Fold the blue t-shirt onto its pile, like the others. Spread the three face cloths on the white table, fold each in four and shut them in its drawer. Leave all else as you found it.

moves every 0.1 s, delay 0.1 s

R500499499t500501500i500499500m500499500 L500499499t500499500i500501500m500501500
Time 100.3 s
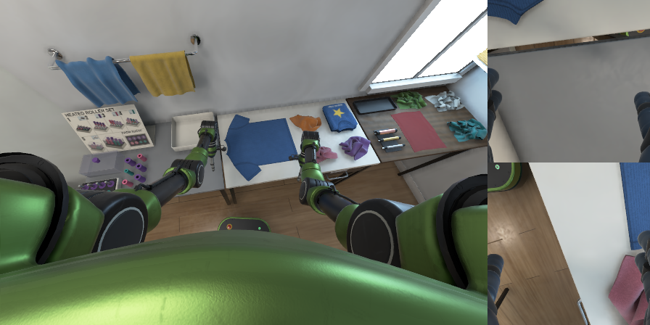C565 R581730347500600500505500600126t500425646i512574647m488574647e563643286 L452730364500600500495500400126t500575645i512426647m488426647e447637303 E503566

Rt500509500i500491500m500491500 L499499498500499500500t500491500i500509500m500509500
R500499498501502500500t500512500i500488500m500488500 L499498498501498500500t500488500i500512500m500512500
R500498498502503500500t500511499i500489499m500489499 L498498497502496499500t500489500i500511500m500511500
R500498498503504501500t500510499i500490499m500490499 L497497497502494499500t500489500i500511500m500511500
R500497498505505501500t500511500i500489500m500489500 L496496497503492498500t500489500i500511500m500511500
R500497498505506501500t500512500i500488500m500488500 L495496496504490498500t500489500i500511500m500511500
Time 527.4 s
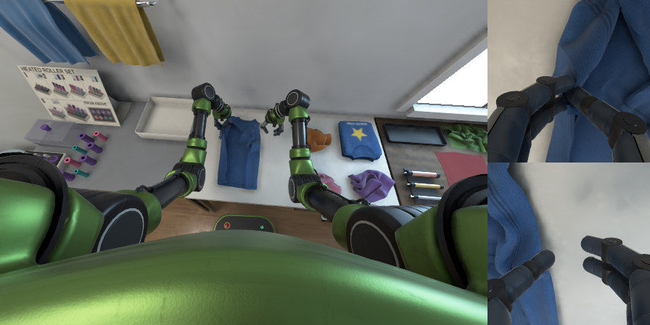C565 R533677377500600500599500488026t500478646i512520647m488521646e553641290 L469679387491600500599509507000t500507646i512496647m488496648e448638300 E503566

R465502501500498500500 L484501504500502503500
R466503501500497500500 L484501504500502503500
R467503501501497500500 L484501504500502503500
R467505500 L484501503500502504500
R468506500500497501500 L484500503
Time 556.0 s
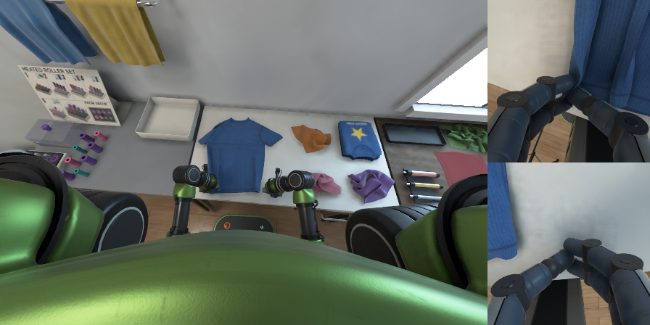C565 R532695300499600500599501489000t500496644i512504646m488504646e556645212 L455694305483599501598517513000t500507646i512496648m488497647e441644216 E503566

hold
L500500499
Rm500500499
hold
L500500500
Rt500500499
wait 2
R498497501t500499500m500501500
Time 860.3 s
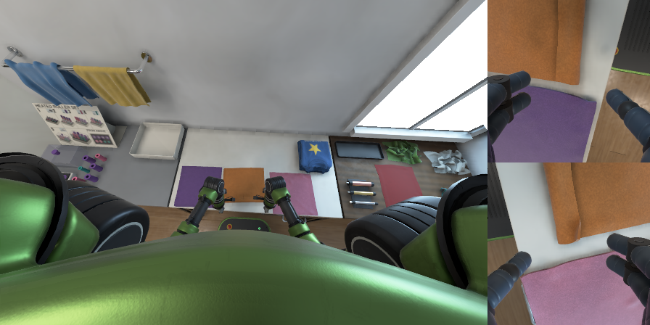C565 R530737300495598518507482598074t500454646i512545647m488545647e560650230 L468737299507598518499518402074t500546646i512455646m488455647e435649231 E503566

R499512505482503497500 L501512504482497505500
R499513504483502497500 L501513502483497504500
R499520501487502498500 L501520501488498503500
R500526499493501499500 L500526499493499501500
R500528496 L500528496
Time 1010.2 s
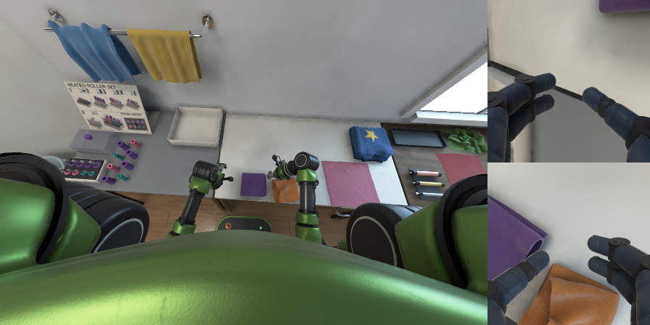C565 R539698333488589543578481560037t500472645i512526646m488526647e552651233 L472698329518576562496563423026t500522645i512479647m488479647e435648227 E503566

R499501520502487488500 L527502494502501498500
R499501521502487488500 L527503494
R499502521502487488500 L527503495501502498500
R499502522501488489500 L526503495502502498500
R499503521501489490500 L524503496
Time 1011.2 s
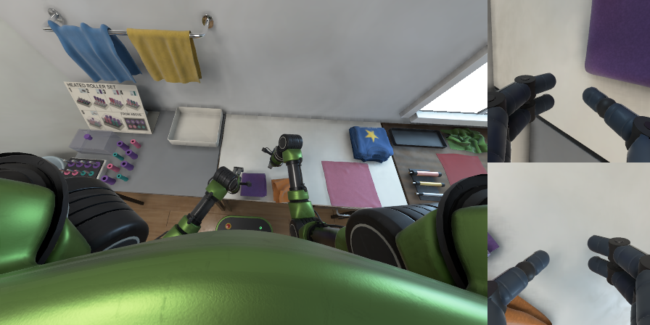C565 R539700351501589545543459581037t500472645i512526646m488526647e553652254 L493701326523573564497567426026t500522645i512479647m488479647e429649234 E503566

hold
L502499499
R500499500
hold
L500500499
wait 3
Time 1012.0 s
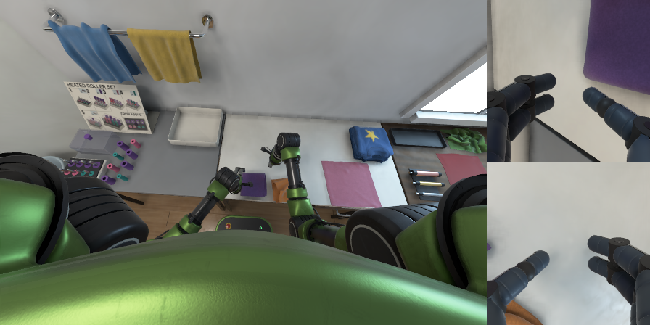C565 R539700352502589546540457581037t500472645i512526646m488526647e553651256 L495701325523573564497567426026t500522645i512479647m488479647e429649235 E503566

L499500499
hold
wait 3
B500496500
B500488500
B500480501
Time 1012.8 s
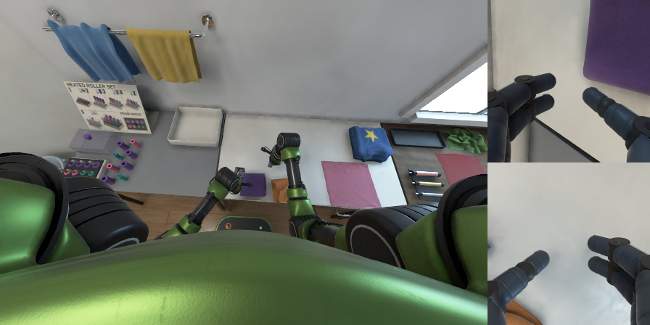C565 R539700352502589545539457581037t500472645i512526646m488526647e553651256 L495701325524573564497567426026t500522645i512479647m488479647e430649234 E503566

B501472501
B501464501
B501457501
R501500499 B501451501
B501446501
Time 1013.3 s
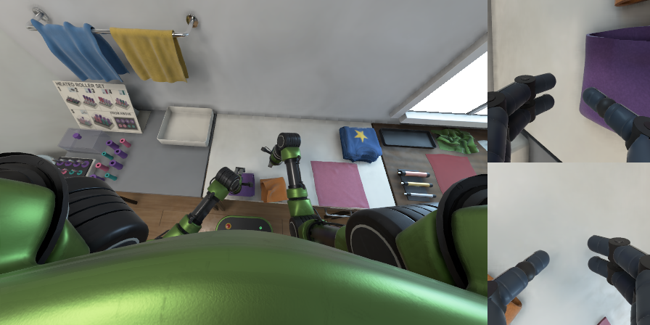C565 R539700352502589545540457581037t500472645i512526646m488526647e551651256 L495701325524573564497567426026t500522645i512479647m488479647e427649235 E503566

B501441501
B501438501
B501435502
B502433502
B502432501
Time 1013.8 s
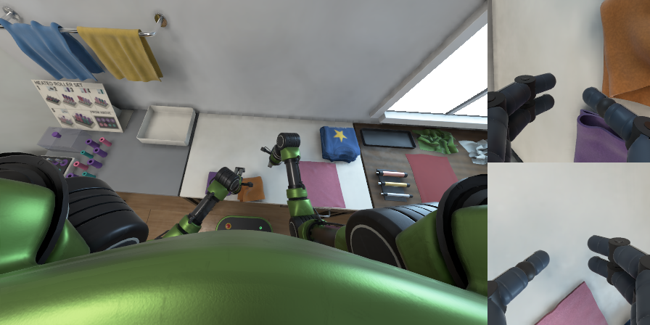C565 R539700352502589546540457581037t500472645i512526646m488526647e549651256 L495701325523573564497567426026t500522645i512479647m488479647e426649235 E503566

B501433501
B501434502
B501437502
B501440501
B501445501
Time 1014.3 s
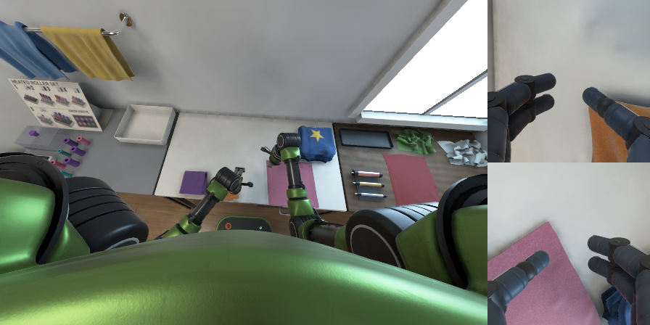C565 R538700352502589546540458581037t500472645i512526646m488526647e549651256 L494701325523573564497567426026t500522645i512479647m488479647e425649235 E503566

B501450501
B501456501
B501462501
B501470501
B500478500
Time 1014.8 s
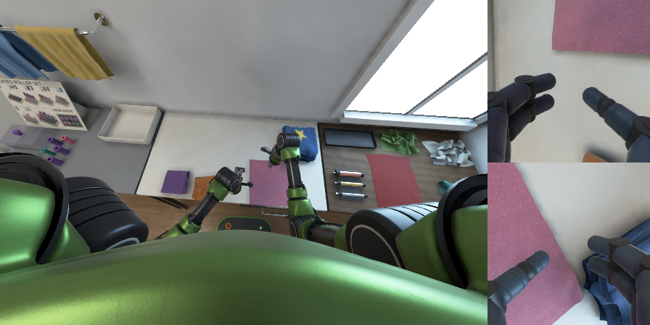C565 R538700352502589546540458581037t500472645i512526646m488526647e550651256 L494701325523573564496567426026t500522645i512479647m488479647e426649235 E503566

B500486500
hold
hold
hold
hold
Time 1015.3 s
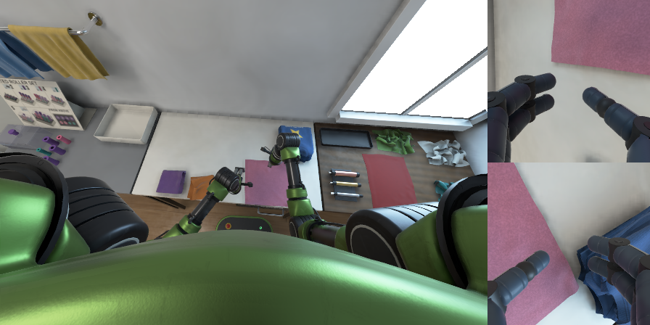C565 R538700352502589546540457581037t500472645i512526646m488526647e553651256 L494701325523573564497567426026t500522645i512479647m488479647e429649234 E503566

hold
hold
hold
hold
hold
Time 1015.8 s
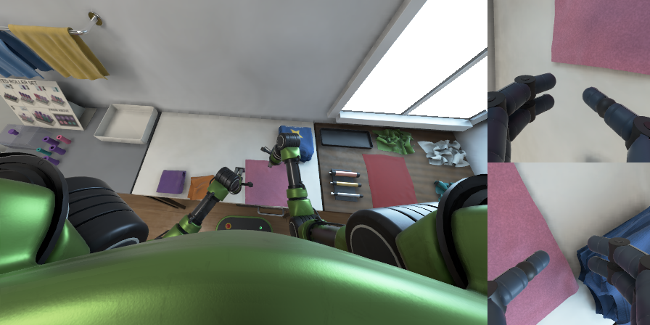C565 R538700352502589546540457581037t500472645i512526646m488526647e552651256 L494701325523573564497567426026t500522645i512479647m488479647e429649235 E503566

L503501501
L508503502
L514507505
L518510506
L520512508500501500500
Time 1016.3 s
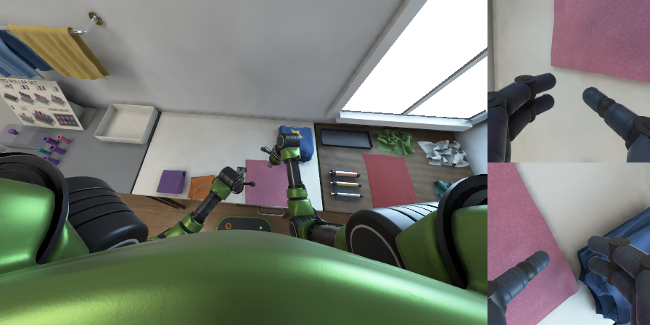C565 R539700352502589545540457581037t500472645i512526646m488526647e553651256 L498703327523573564497567426026t500522645i512479647m488479647e430650237 E503566

L520513507
L518514506
L515515505
L511515503500501499500
L508515502
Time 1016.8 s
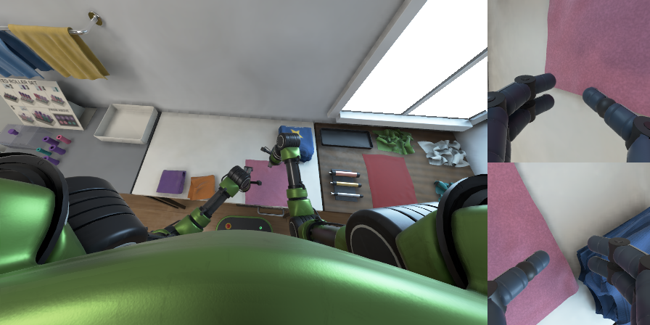C565 R538700352502589545540457581037t500472645i512526646m488526647e553651256 L506710330524573564496567426026t500522645i512479647m488479647e435651243 E503566

L505516501
L503517500
L502516500
L501515499
L501512499
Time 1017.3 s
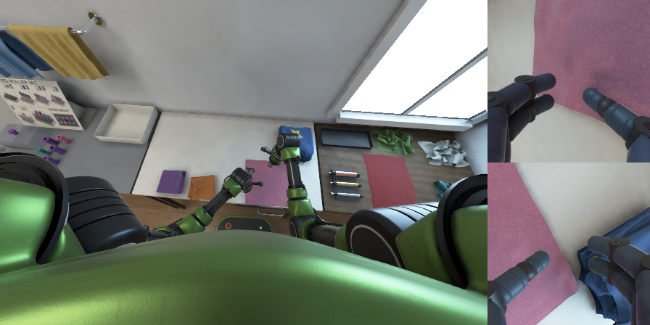C565 R538700352502589545540457581037t500472645i512526646m488526647e553651256 L508717331525573564496567426026t500522645i512479647m488479647e437651246 E503566

L500509499
hold
L500502499
hold
hold
Lt500502501
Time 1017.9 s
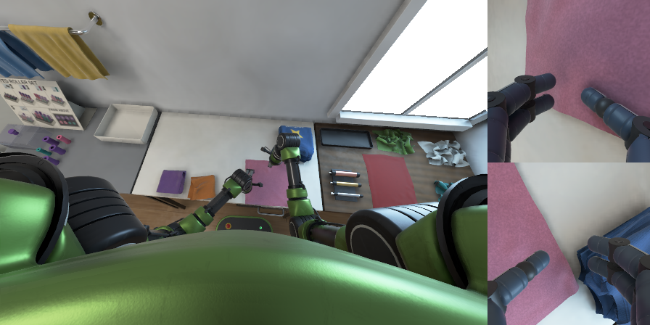C565 R538700352502589546540457581037t500472645i512526646m488526647e553651256 L509720331525573564496567426024t500521645i512479647m488479647e437651246 E503566

L499500500
L497500500t500503501
L495500500
L492501500
L488501501t500503501
L484500501
L482500502t500504501
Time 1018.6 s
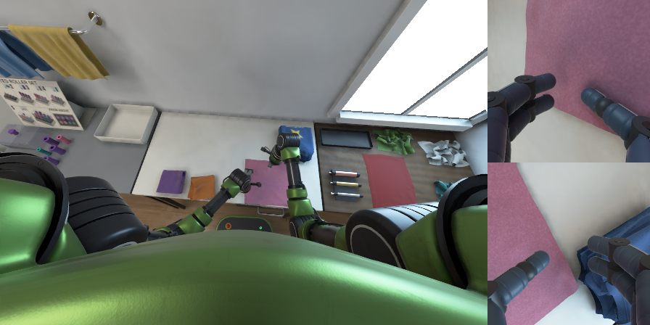C565 R538700352502589546540457581037t500472645i512526646m488526647e553651256 L506720331525573564496567426025t500521645i512479647m488479647e437651245 E503566

L480501502
L480501502t500504501
L479501502
L479501502
L479501502
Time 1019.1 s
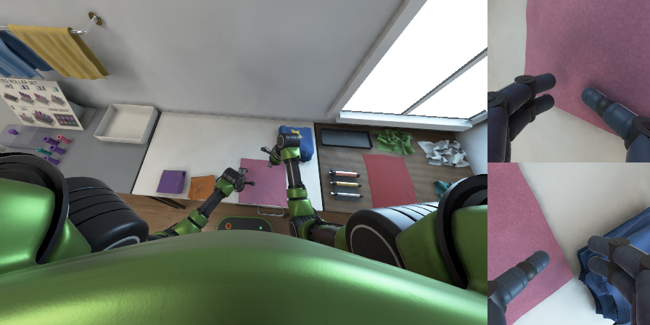C565 R538700352502589546540457581037t500472645i512526646m488526647e553651256 L498720333525573564496567426025t500521645i512479647m488479647e435651241 E503566

L479501502t500505501
L479501502
L479501502
L479501501
L479501502
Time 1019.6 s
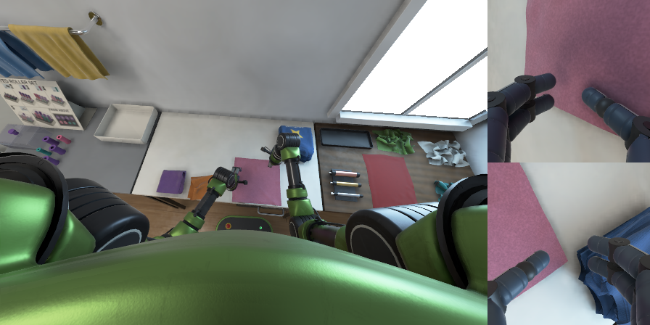C565 R538700352502589546540457581037t500472645i512526646m488526647e553651256 L489720334525573564496567426025t500521645i512479647m488479647e435650237 E503566

L480501502t500505501
L480501502
L482501501
L484501500t500505501
L488501500
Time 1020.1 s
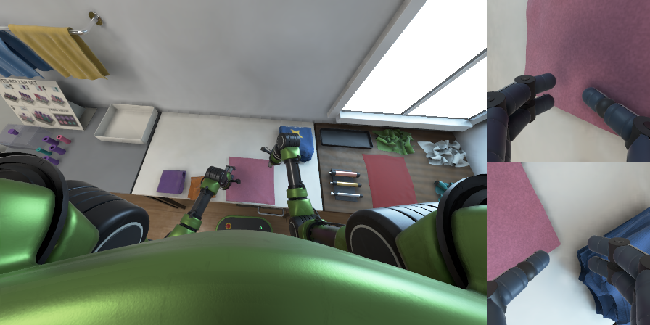C565 R538700353502589546540457581037t500472645i512526646m488526647e553651256 L480720336525573564496567426026t500522645i512479647m488479647e436650234 E503566

L491501500
hold
hold
hold
R499500499 L499499499t500509501i500495500m500496500
R499501499499500500500 L499496499t500511501m500495500
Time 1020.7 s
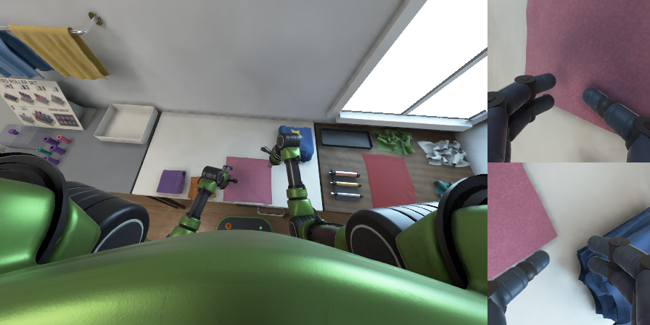C565 R538700353502589546540457581037t500472645i512526646m488526647e553651256 L477720336525573564496567426026t500522645i512479647m488479647e437650233 E503566

R498503500497500500500 L499492499t500512501
R498504500496501500500 L499489500t500510501
R497505500495501500500 L499487501498499500500i500499500
R497505500495501501500 L500487503496497501500
R496506500495501501500 L500488506492494501500t500495500
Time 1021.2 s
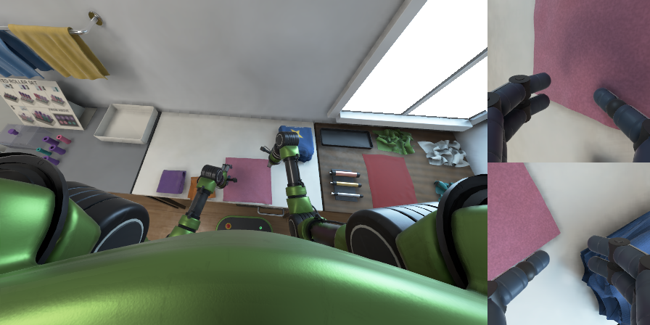C565 R538702352503591541540461583037t500472645i512526646m488526647e553651258 L476717336525573564496566425043t500534646i512474647m488474647e437650233 E503566

R497506500495501501500 L501490509488491501500t500493499
R497506500495501500500 L501490513486489501500
R497506501495501500500 L501491516485488502500
R496506500495501500500 L500492519484489502500
R496506500495501501500 L500493522484489502500t500499500
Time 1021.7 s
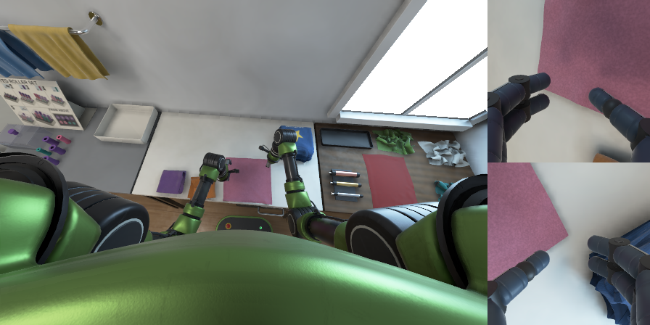C565 R536705353502594534542468585037t500472645i512526646m488526647e552650263 L476712341515584552506552415037t500528646i512474647m488474647e441651244 E503566

R497506501495501501500 L500494525484489502500
R497506500495501500500 L501494527485489502500
R497506500495501500500 L501495528486489501500
R497505500495500500500 L501496526488490501500
R498504500 L500498521490492501500
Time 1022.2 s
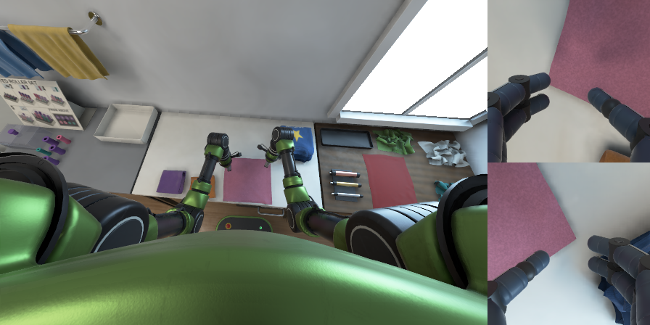C565 R535708353502596526543475587037t500472645i512526646m488526647e551650268 L476710352505594532521531407036t500527645i512474647m488474647e447651266 E503566

R498502500498500500500 L500499516493495501500
R499501499 L500500508
L500500503499499500500
hold
hold
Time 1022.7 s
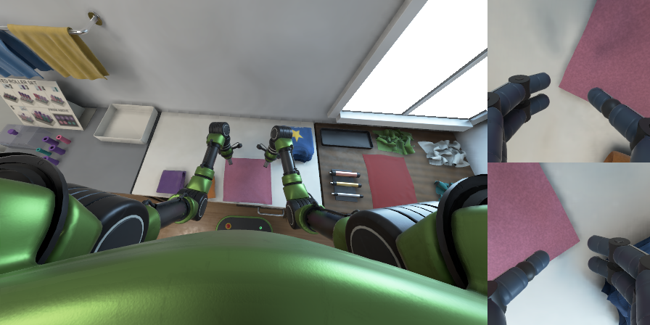C565 R534710353502597523543479588037t500472645i512526646m488526647e551649270 L476710358502597523528521406036t500527645i512474647m488474647e450648278 E503566

hold
hold
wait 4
R499502500499500501500 L500501499499500500500
R499505502498500501500 L499504499498499500500
R498509503497499500500 L498509500496499500500
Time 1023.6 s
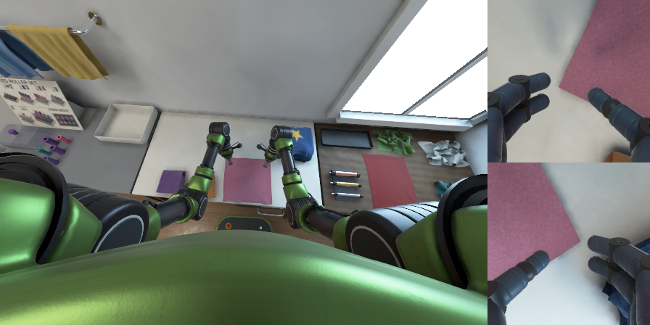C565 R534710353502598522544479588037t500472645i512526646m488526647e551649270 L476710358502598522528521406036t500527645i512474647m488474647e450648278 E503566

R498513504495499500500 L498513501495499500500
R497515505495498500500 L498515502495499501500
R498516505494498501500 L499515502495498501500
R499515504493499501500 L499515501493499500500
R500513503491500502500 L500513502491499499500
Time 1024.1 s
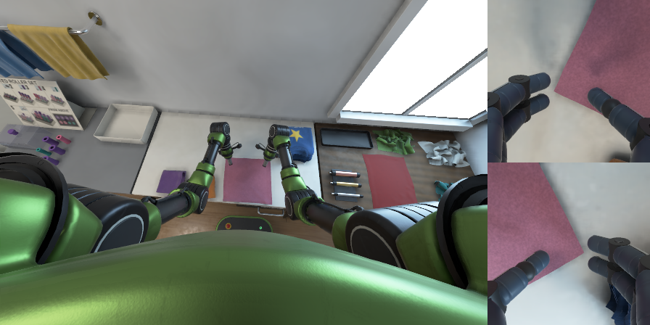C565 R533717355501599514542487590037t500472645i512526646m488526647e550647277 L476717359501599514530513406036t500527645i512474647m488474647e451646283 E503566

R500512503491500502500 L500512502490500499500
R500511503490500502500 L500511502490500499500
R500510502491500502500 L500510502490500500500
R500508501491500502500 L500508502491500500500
R500505500493500501500 L500505501493500499500
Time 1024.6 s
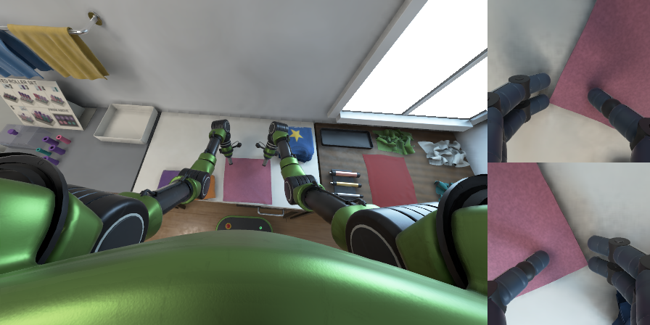C565 R533722356498600499542502591037t500472645i512526646m488526647e549642289 L476723360502600499530498405036t500527645i512474647m488474647e452641295 E503566

R500503500495500501500 L500503500495500499500
hold
Li500499500
R500501499499500500500
Li500498501m500499501
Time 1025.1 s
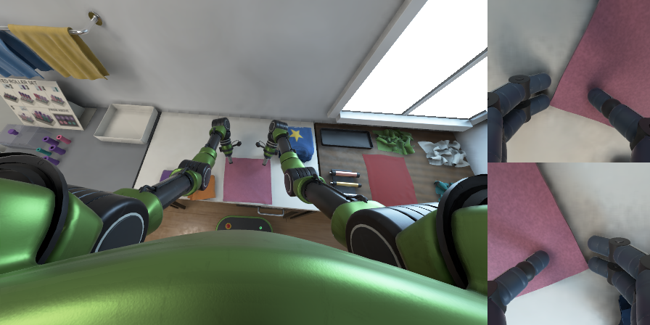C565 R533723357497600494542507591037t500472645i512527646m488526646e549638296 L476723360503600493530493405036t500527645i512475646m488474646e453637302 E503566

Rt500503500i500497500m500497500
Rt500507498i500495499m500495499 Li500498501
R500501498t500509498i500493499m500493499 Lt500496500i500503501m500503501
Rt500516495i500488497m500488497 Lt500495500i500504500m500504500
Rt500521492i500483495m500482495 Lt500495500i500505500m500505500
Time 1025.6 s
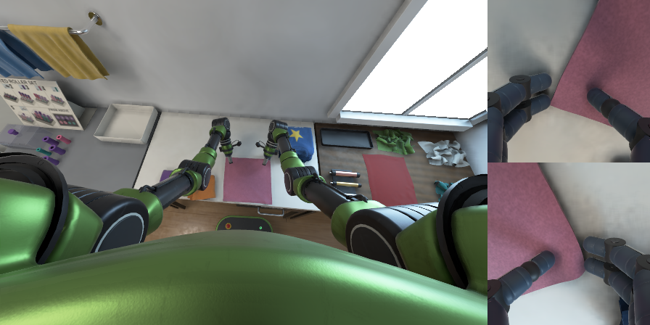C565 R533724357497600493542508591024t500480643i512521645m488521645e549638297 L476723361502600493530493405033t500526646i512476647m488475647e453637302 E503566

Rt500519492i500484495m500483495 L500503497t500495500i500505500m500505500
Rt500513495i500487496m500487496 Lt500495500i500504500m500504500
Rt500511496i500489497m500489497 Lt500495500i500504500m500504500
Rt500512495i500489496m500489496 Lt500495500i500504501m500504501
Rt500513495i500488496m500488496 Lt500495500i500504501m500504501
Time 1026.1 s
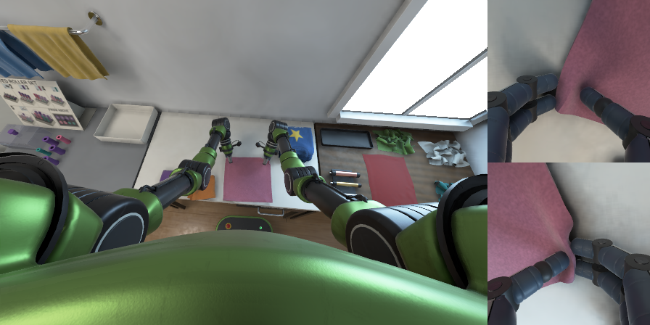C565 R533724356497600493542508591001t500492640i512510643m488509643e549638296 L476723360503600493530493405020t500519646i512482646m488481646e453637302 E503566

Rt500513494i500487495m500488495 Lt500495500i500504500m500504500
Rt500514494m500487495 Lt500494500i500505500m500505500
Ri500486494 Lt500494500i500505500m500505500
Rt500515493 Lt500499500i500505500m500505500
Rm500486494 Li500505500m500505500
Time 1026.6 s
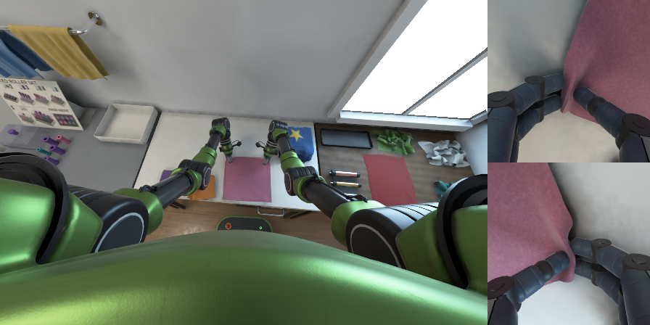C565 R533724357497600493542508591000t500492641i512510644m488509644e549638296 L476723360503600492530492405007t500513646i512488647m488488647e453637302 E503566

Ri500486494 Li500505500m500505500
Li500505500m500505500
Rt500515492 Li500505500m500505500
Ri500485494 Li500506500m500505500
Li500506500m500506500
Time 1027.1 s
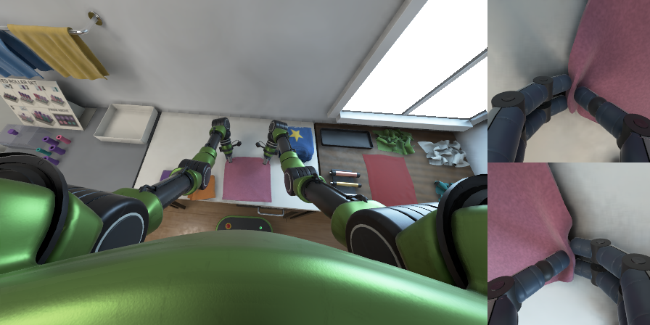C565 R533724357497600493542508591000t500492641i512510645m488509644e549638296 L476723360503600492530492405002t500514646i512495647m488494647e453637302 E503566

Rm500486494 Lt500499499i500502499m500502499
Rt500516492 Lt500488496i500508496m500508496
Lt500479491i500515492m500515492
Lt500473486i500520489m500520489
Ri500485493m500485494
Lt500475487
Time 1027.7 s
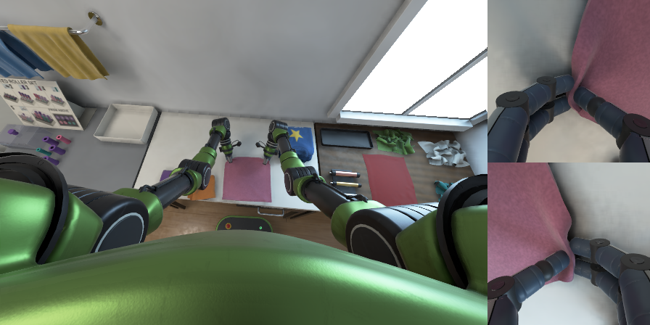C565 R533724357497600493542508591000t500492642i512509645m488509644e549638296 L476724360503600492530492405000t500512645i512497647m488497646e453637302 E503566

hold
Rm500485493
Rt500517491
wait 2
R500498499501500500500 L499500499
R500498499502499500500 L499500499502500500500
R500497499504499500500 L499498498504501500500
R500496498505499500500 L500497497505501500500
R500494497506500500500 L500495497506501500500
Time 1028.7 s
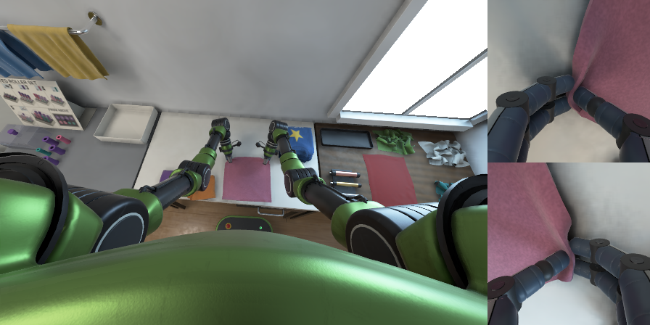C565 R533723357497600495541506591000t500492642i512509645m488508645e549639294 L476723360503600494530493405000t500512645i512497647m488497646e453638300 E503566

R500493497506500499500i500485493 L500494497507501500500
R500492496508499499500 L500492496509501500500
R500491495509499499500 L500491495510501499500
R500489494510499500500 L499490494510501499500
R500488493511499500500 L499488493511501499500
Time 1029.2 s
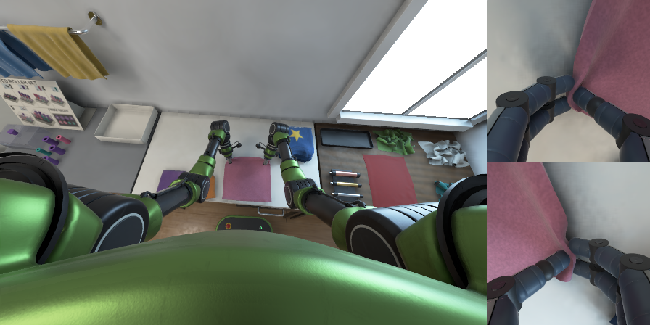C565 R533720356498600506540495591000t500493642i512508645m488508645e550644284 L476721359503600506529505404000t500512645i512497647m488497646e451643290 E503566

R500488492512498500500 L499488493511501499500
R500488492512498499500 L500488492512502499500t500476487
R500488491512498500500 L500487491512502499500
R500487490511497500500 L499487490511503499500
R500486487511496500500 L499486487511504498500
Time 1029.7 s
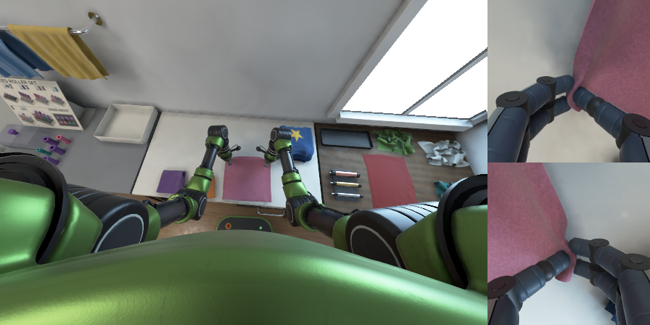C565 R533715353498597524538479590000t500493641i512508645m488508645e551649270 L476715357505597523527521406000t500512645i512497647m488497646e449649276 E503566

R500486486511496500500t500516492 L499486485511504498500
R500486483511496501500 L499486483511504498500
R500486481511496501500 L499486481511504498500
R500487480512496501500 L499488480511504498500
R500489478511496500500 L499489479511504498500
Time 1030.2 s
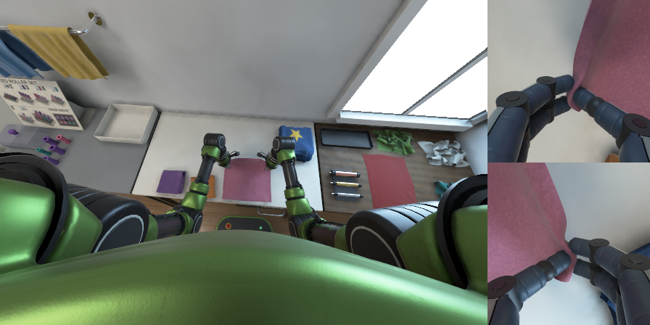C565 R533709347495591540532464587000t500494641i512509645m488508645e553652255 L475709351510591539522536409000t500511645i512497647m488497646e446651261 E503566

R500491477511496500500 L498491477511505499500
R499493475510495499500 L498492474511506499500
R500494471510494499500 L498494471511506500500
R500495468510493498500 L498495468510506500500
R500496466510493499500 L499496467510506500500
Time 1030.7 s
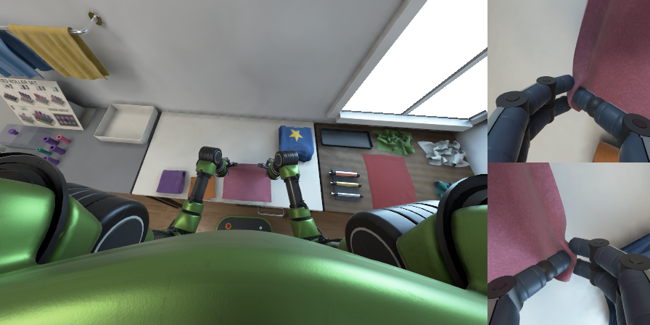C565 R533705337491584554526449582000t500494641i512509645m488508645e555651236 L475705341516583553516551415000t500511644i512497647m488497646e441651243 E503566

R500497466510494498500 L498497466510506501500
R500500467510494498500 L498501467510506501500
R499504468510495498500 L498504468510506501500
R500509469509495498500m500485493 L498508469509506501500
R500511470509495498500 L499511470509506501500
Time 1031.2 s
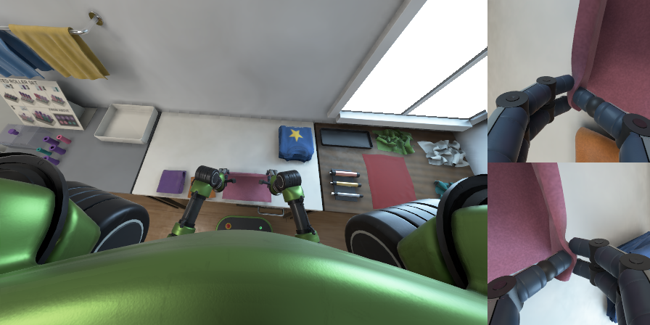C565 R532704323488575566516436575000t500494641i512509645m488508645e561646216 L474704327520574564507564423000t500511644i512497647m488497646e433647224 E503566

R500513471509494497500 L498514471509505502500
R500514472509495497500 L498515472509505502500
R500516475508495497500 L498516475508504502500
R500516478507496498500 L499516478507504501500
R500516481506497498500 L499515481506503501500
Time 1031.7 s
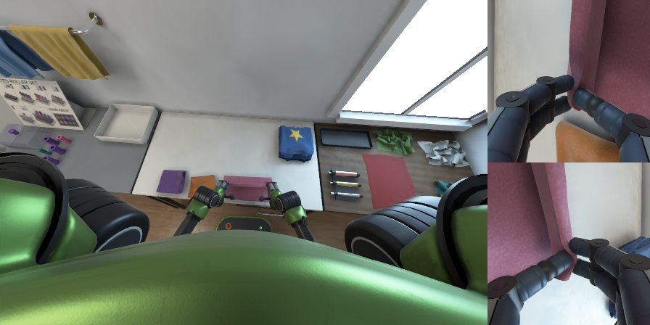C565 R532710311485565574508426567000t500494641i512509645m488508645e570639203 L474710314524566572500574433000t500511644i512497647m488497646e422640212 E503566

R500514484505498499500 L499514483505502501500
R500512486504499499500 L499512486505501501500m500518490
R500510489504499499500 L499510489504501500500
R500508491503500499500 L499508492504501500500
R501506494503500500500 L499507494
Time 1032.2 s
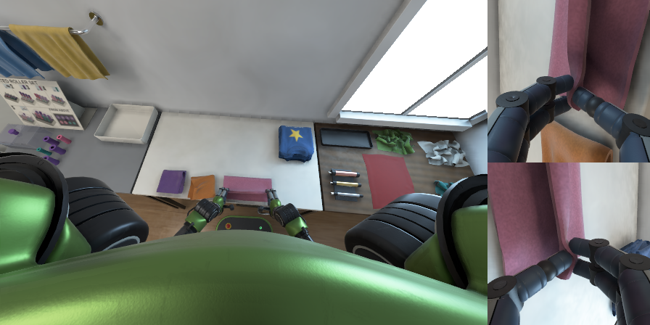C565 R532715304484559579504421561000t500494641i512509645m488508645e580635201 L474716307525559576497579439000t500511644i512497647m488497646e412636211 E503566

R501504497t500515492 L500504496502500500500
hold
R500501499 L500500500
hold
hold
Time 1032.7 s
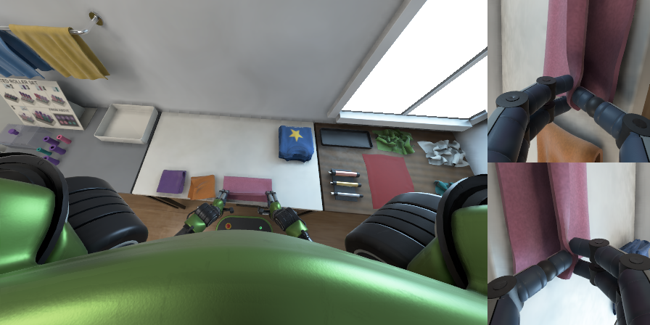C565 R532717302484557580504419558000t500494641i512509645m488508645e583634201 L474717305526557578497581442000t500511644i512497647m488497646e409635213 E503566

hold
Lt500477488i500519489
Rt500507497i500492496m500492496 Lt500486493i500510494m500508495
Rt500493502i500504500m500505500 Lt500501499i500493498m500493499
Rt500484504i500512501m500512501 Lt500510501i500484499m500483500
Rt500483504i500512501m500513501 Lt500512502i500483500m500483501
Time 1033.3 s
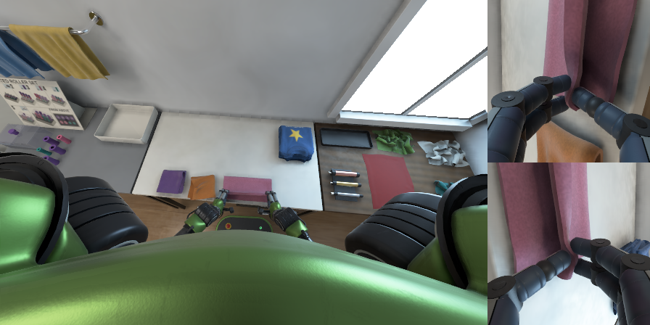C565 R532717302484557580504419559002t500491642i512511645m488511645e583634201 L473717305526557578497581442001t500512644i512493646m488493646e409635213 E503566

Rm500510502 Lt500511502m500487501
Rt500496501i500504501m500504501 Lt500504501i500494501m500495501
Li500499500m500499500
Lt500499500
Ri500499500
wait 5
R500501501 L500500501
hold
hold
